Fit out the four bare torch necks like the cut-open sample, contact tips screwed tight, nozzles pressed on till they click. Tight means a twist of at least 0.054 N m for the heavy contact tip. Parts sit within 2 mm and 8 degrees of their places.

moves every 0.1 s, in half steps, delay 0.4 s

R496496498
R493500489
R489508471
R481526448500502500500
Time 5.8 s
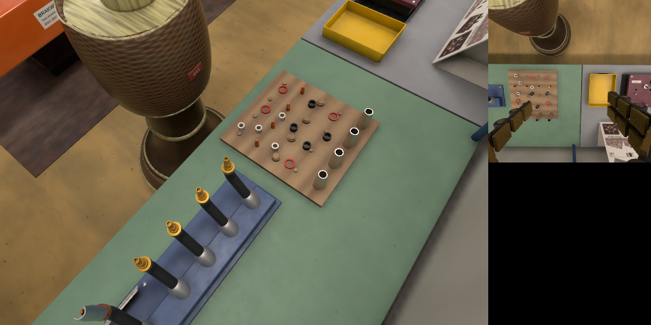C564 R537579424500600500557500582132e439472434

R475550426
R472568414500504500500
R471578412
R470582413498502498500
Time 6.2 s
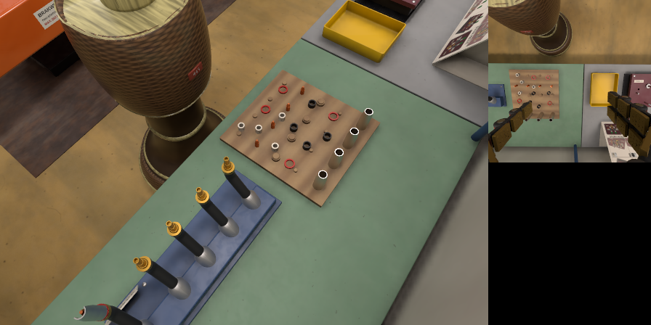C564 R535582418500600500558500582132e439473433

R470584413498502498500
R470586415
R472590418496502500500
R474594422496504500500
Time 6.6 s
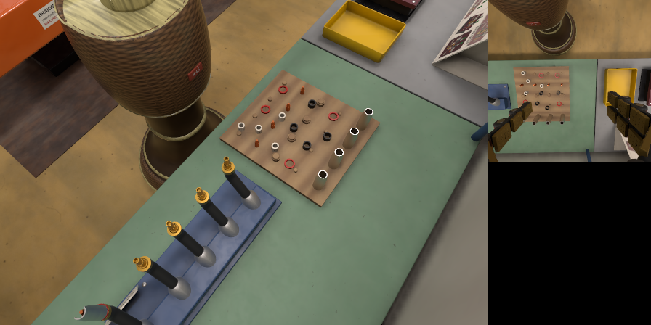C564 R531596402500600501559499581132e443474429

R475596426
R477596432498502498500
R480596442
R484582461
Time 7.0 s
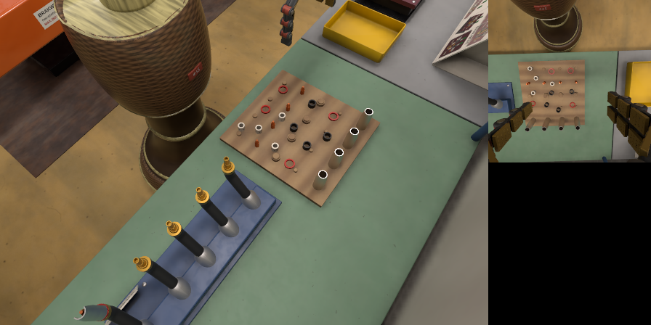C564 R525615384499600501561499579132e451479421

R490560481
R495532492
R496512498
hold
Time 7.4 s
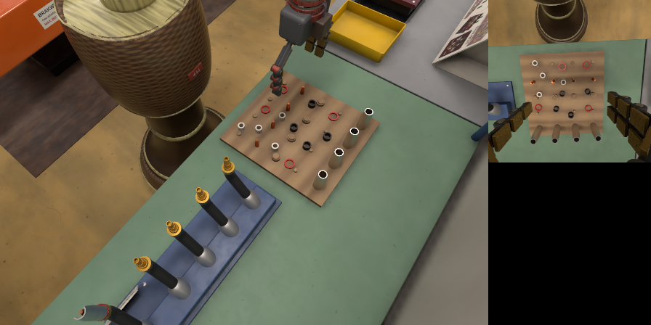C564 R521636371500600501562499578132e462487409

hold
hold
hold
hold
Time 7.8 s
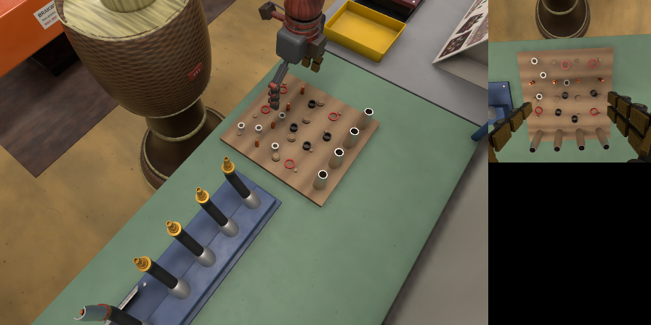C564 R521643369500600500562500579132e466491405

R496494500
hold
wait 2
R498498498500500500460
R494498501500488500460
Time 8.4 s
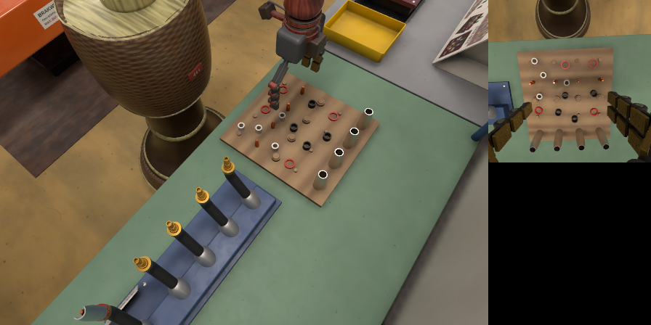C564 R521642369500600500562500579132e466491405

R490500503500476500460
R486502505500466500500
R483506508500462500460
R481510510500458500460
R479514510500456500460
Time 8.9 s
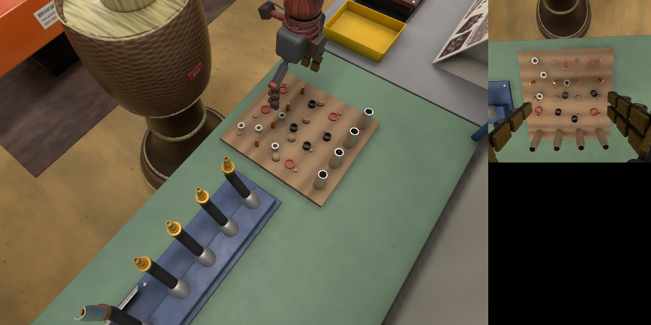C564 R520643369500600500559500581132e466491405

R477518512500452500460
R473522513500450500460
R471526515500450498460
R471528515500450498460
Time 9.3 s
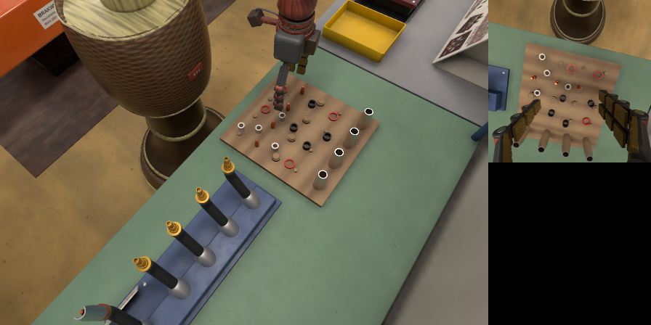C564 R518644371500600500535500594103e465491405

R471528515500450500500
R473528513500450500500
R477528510500452500500
R481528510500454500500
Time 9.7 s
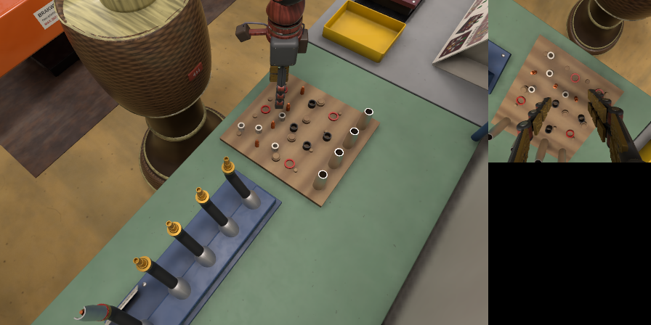C564 R513650373500600500499500600066e465492405

R487526507500456500500
R488522505500460500500
R492518503500464500500
R496514500500470500500
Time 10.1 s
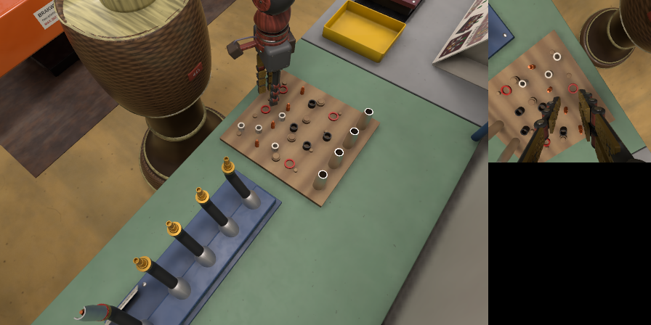C564 R508656376500600500463500593035e466495404

R498510498500482500500
R498506500
R498502500
hold
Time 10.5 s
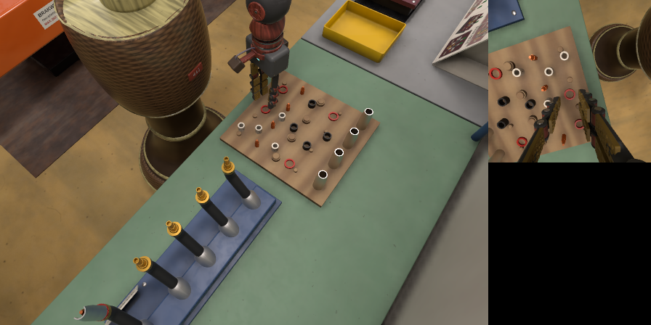C564 R506662377500600500437500578035e469498402

hold
R496514500
R498530500
R498534500
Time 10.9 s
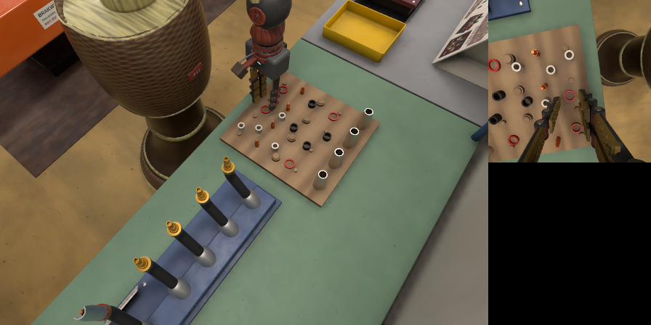C564 R506664377500600500431500572035e470499401

R498526500
R496512500500500498500
hold
hold
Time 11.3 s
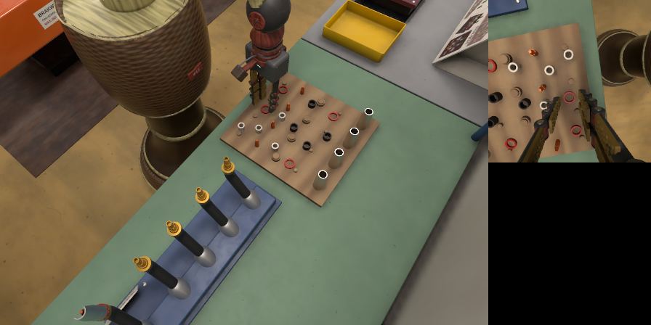C564 R506667378499600500431500573035e473501400

R498498500500500500486
hold
hold
hold
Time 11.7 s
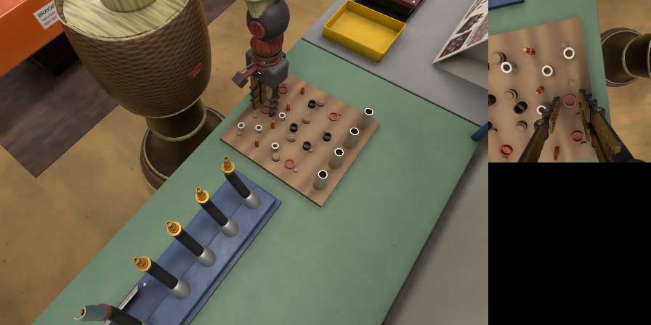C564 R506671378500600500431500572035e474504398

hold
hold
hold
R498496500500500500493
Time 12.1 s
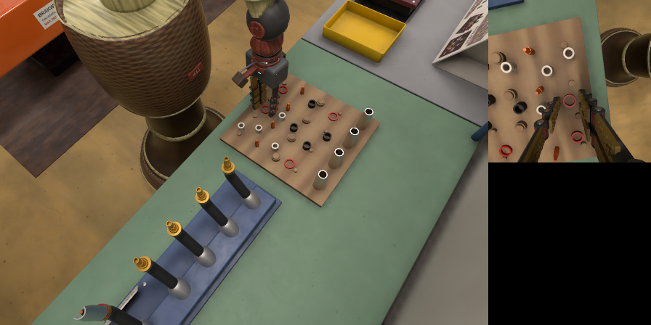C564 R506671378500600500431500572035e475504398

hold
hold
hold
hold
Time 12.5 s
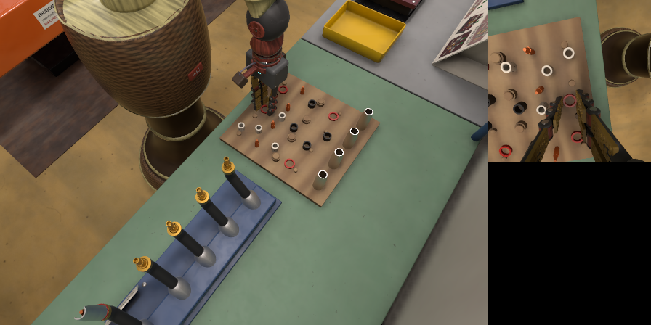C564 R506671378500600500431500572025e475504398

R498476498500502500500
R496448496500504500500
R491416485500506498500
R479398472502508500500
R469392449502508502500
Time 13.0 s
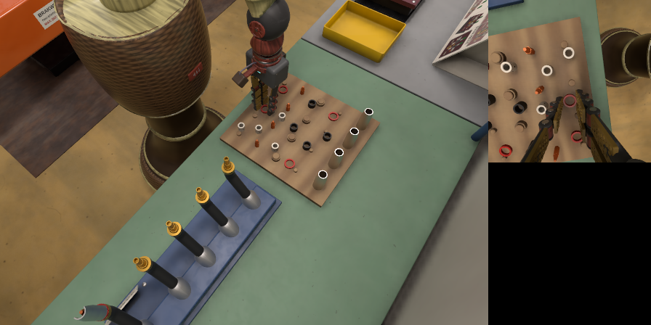C564 R506671378500600500431500572024e475504399

R459400430500508502500
R454412414500508502500
R449422406500510502500
R442434401500510502500
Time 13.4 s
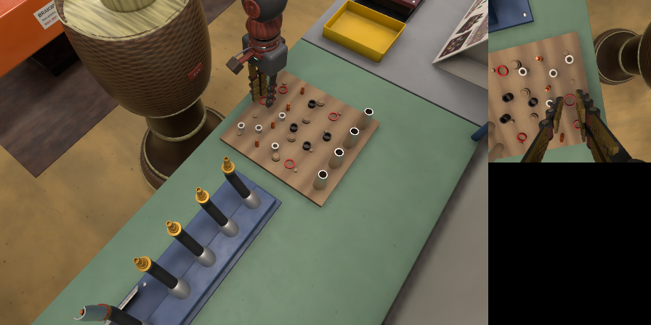C564 R503653373501600500435501576024e460491404

R440442397498510502500
R438450393498510502500
R437454391498510502500
R437460389498510502500
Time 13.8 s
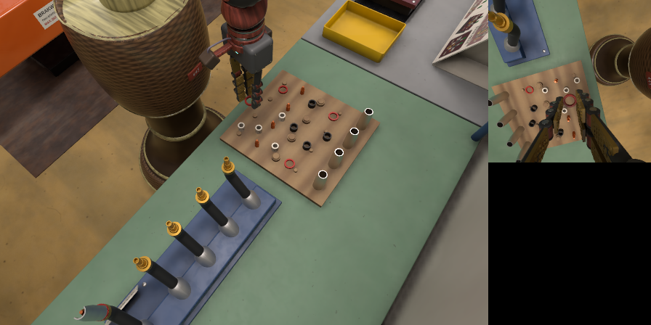C564 R495637358501600501439500579024e450485404

R437466389498510502500
R435472388498508502500
R435476388498508502500
R435480388498508502500
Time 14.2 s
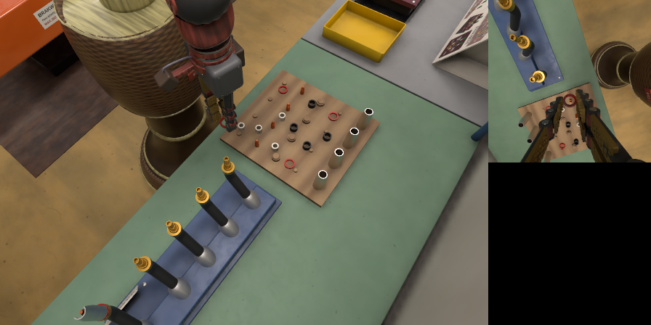C564 R481625333501600501446500584024e441484397

R435484388498508502500
R435490388498508502500
R435496388498508502500
R438506393496508500500
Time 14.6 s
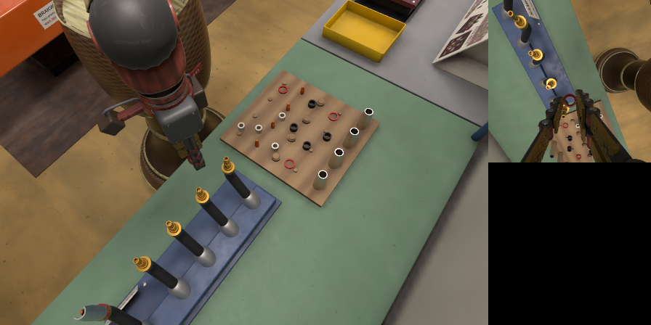C564 R468620309501600501451500587024e437487385

R444516403496506500500
R459522432
R476526460
R491516485
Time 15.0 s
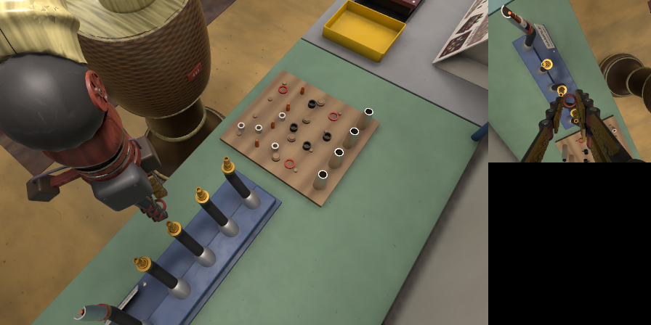C564 R454618285500600501456499590024e433495370

hold
R498496504
hold
hold
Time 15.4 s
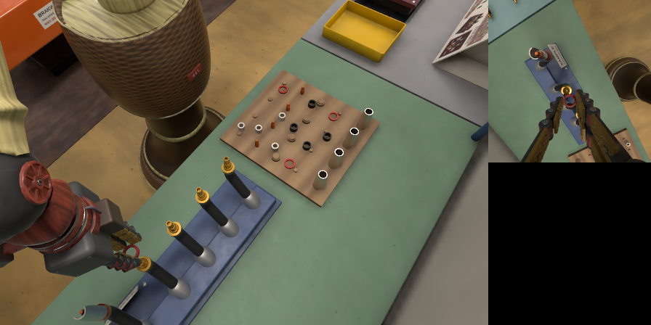C564 R447623272500600501458500591024e431501363

hold
R500498504
hold
hold
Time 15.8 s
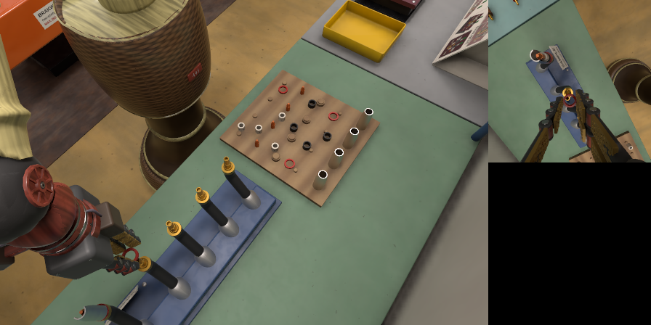C564 R447624272500600500458500591024e431502362

R500496504
hold
hold
R504498498
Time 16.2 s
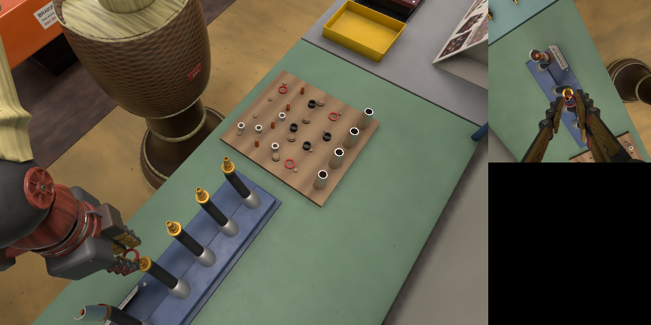C564 R447624272500600500458500591024e431502362

R506504495
R504520498
R502532500
R500540502
R500536502
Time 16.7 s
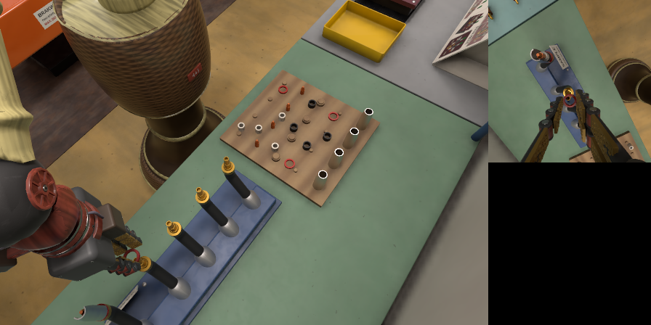C564 R447624271500600500458500591024e431502362

R498520504
hold
hold
R500496504
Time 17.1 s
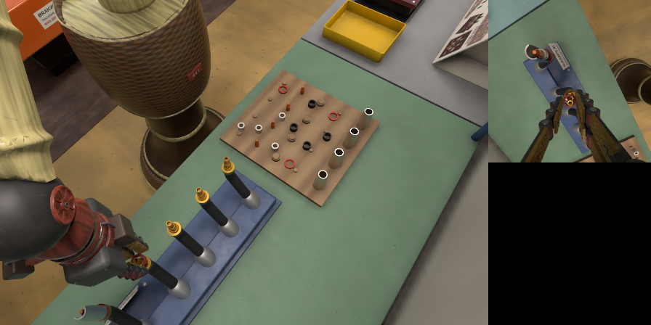C564 R448632271500600500458500591024e432506359

hold
hold
R498498502
R498500502
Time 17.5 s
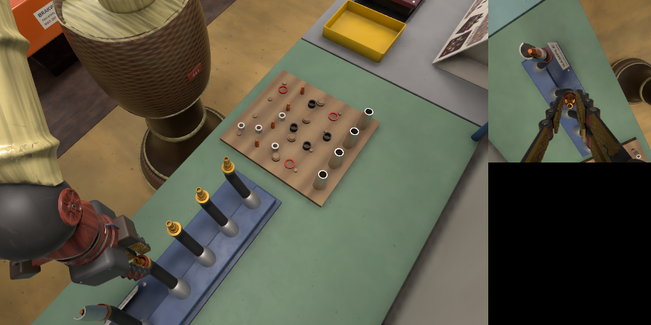C564 R448634271500600500458500591024e432507358

R498502504
R500504504
R500506504
R500506502
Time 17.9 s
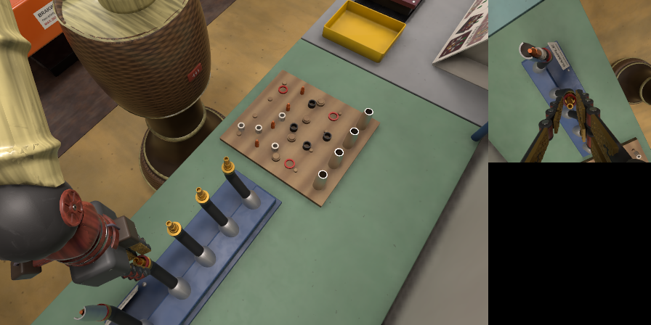C564 R448635271500600500458500591024e432507358

R498506502
R498506502
R498506504
R500496502
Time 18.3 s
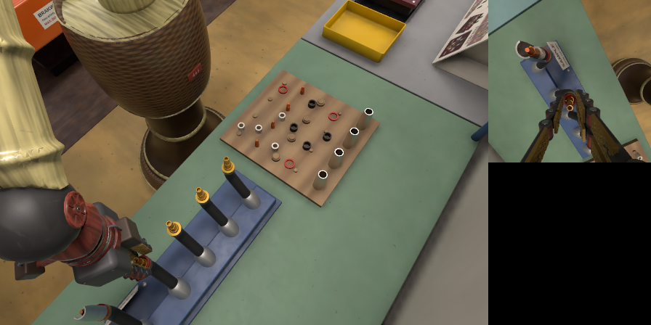C564 R448636271500600500458500591024e432507357

hold
hold
R498496504
hold
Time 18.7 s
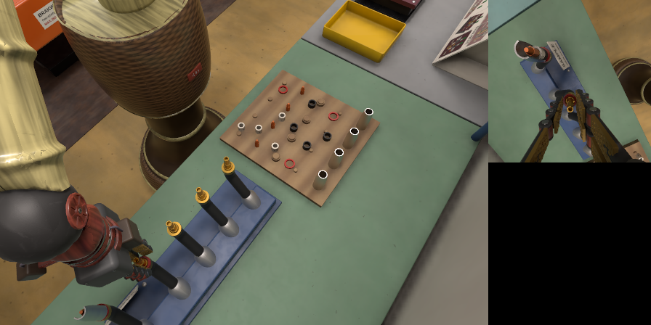C564 R448637271500600500458500591024e433508357

hold
R500496504500500500514
R500496504500500500511
hold
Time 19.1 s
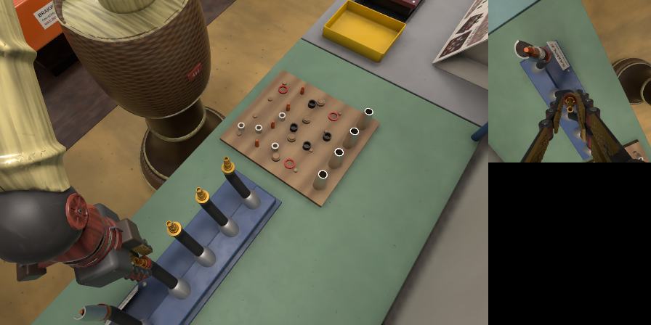C564 R448637271500600500458500591024e433508357

hold
hold
hold
hold
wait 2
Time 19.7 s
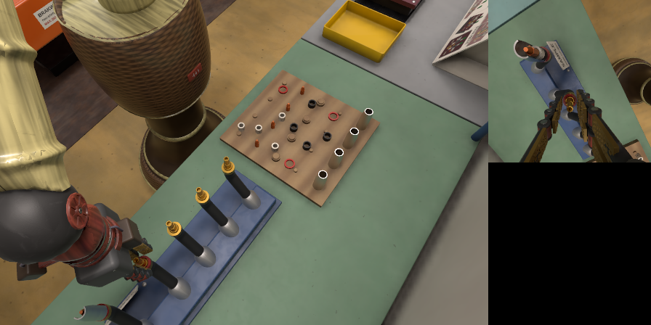C564 R448637271500600500458500591035e433508357

hold
hold
R498494504
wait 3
R500474502
R503450506500502500500
R518428518500508500500
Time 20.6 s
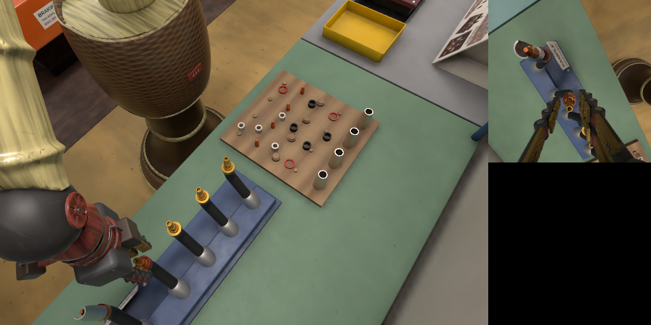C564 R448636271500600500458500591036e432508357

R538424539500516500494
R564440562500520500500
R584466580500524500500
R595486589502526500500
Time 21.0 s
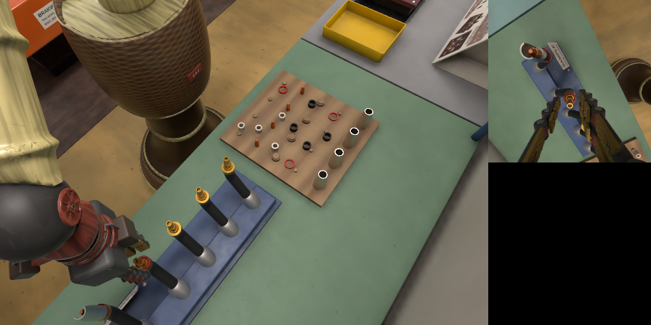C564 R448630271500600500459500591036e433503361

R595494589502528500500
R593502590502528500500
R591506590502530498500
R591510590502532498500
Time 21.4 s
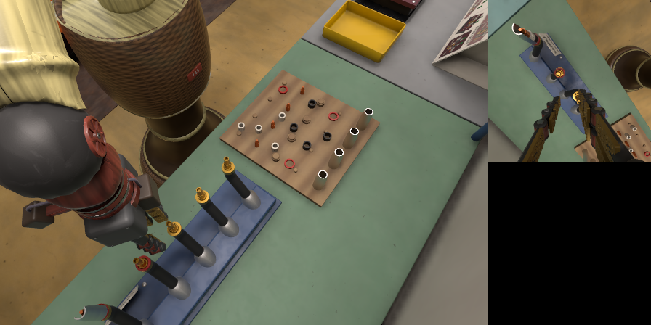C564 R463620285500600499474501597036e439495373

R593514590502532498500
R593522588502532500500
R593526586500532500500
R591534586502532498500
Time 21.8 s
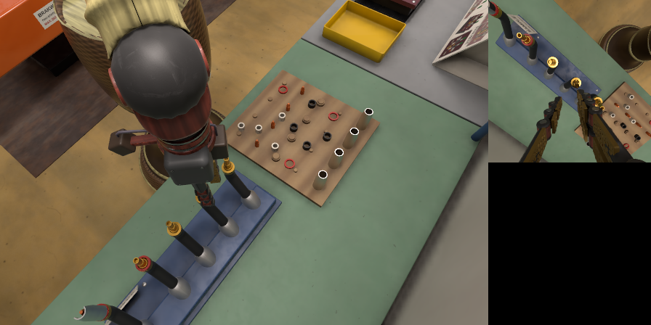C564 R483621303500600499495500600030e446491383

R589542586502530498500
R584550582502530498500
R582560579500528498500
R575574571500526498500
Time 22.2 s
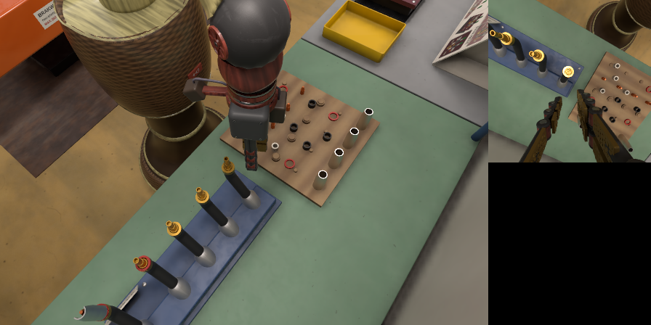C564 R500625319499600499516501599030e453491387

R566586564502524498500
R551596547502522498500
R533598533500520498500
R516580519
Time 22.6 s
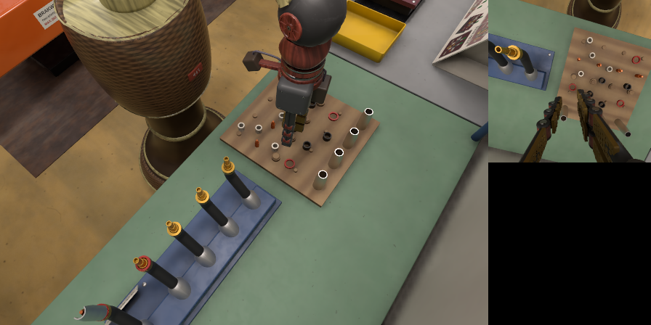C564 R519636336499600500537501593030e464495391

R505556510
R498526500
hold
R498498498500502498500
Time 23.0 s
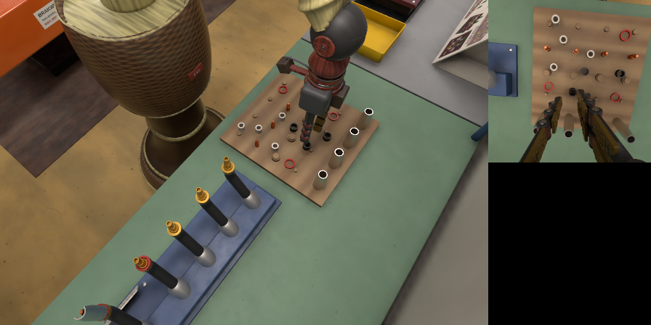C564 R530656347499600500552501585030e478506389

hold
hold
hold
hold
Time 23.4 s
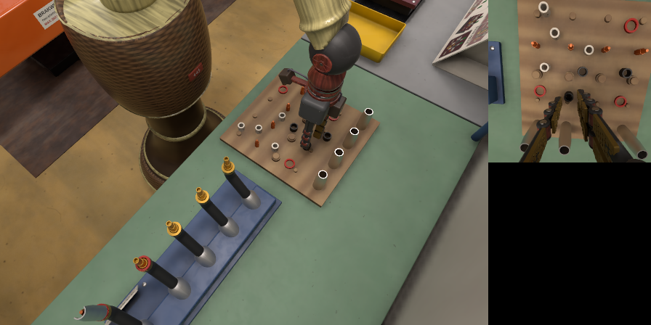C564 R531663348499600500553500585030e481511388

R496496498
R496498498
R496498498
hold
hold
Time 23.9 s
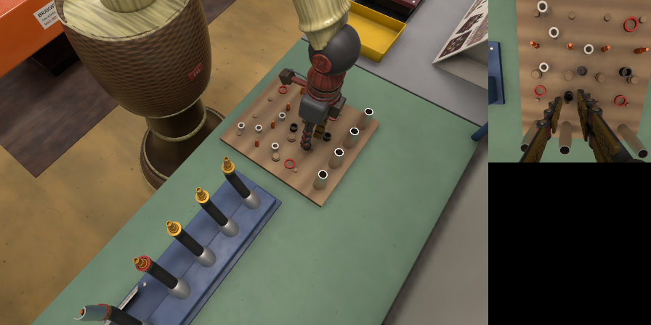C564 R531664348500600500554500584030e481511388

hold
R498512500
R498528500
R498532500
R498522500
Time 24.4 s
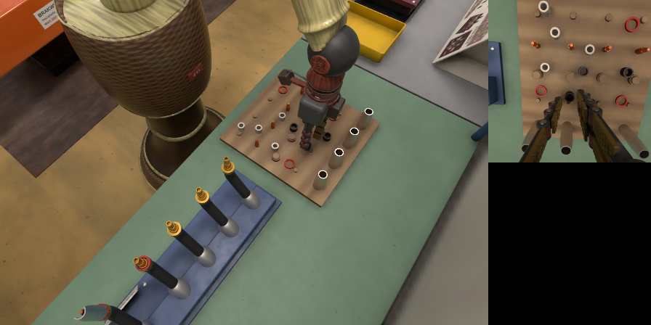C564 R531664348500600500554500584030e481511387

R498510502
hold
R498496500
R498496500500500500485
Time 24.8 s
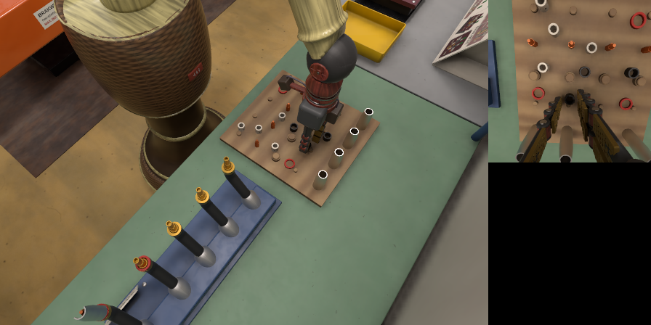C564 R531669348500600500554500584030e483514386

hold
hold
hold
hold
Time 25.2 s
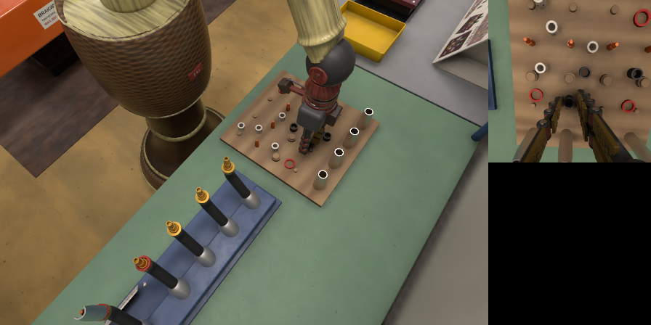C564 R531670348500600500554500584030e483515385

hold
hold
R498498498500500500494
hold
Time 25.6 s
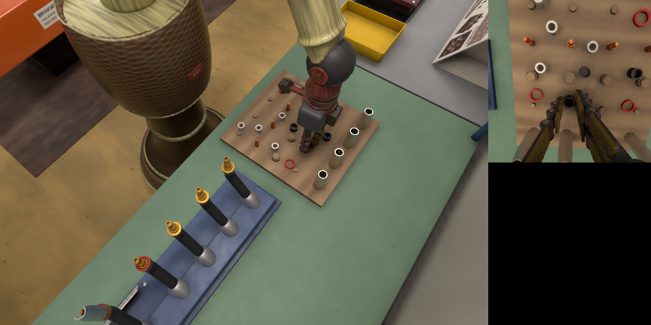C564 R531670348500600500554500584019e483515385

R498496500
hold
hold
hold
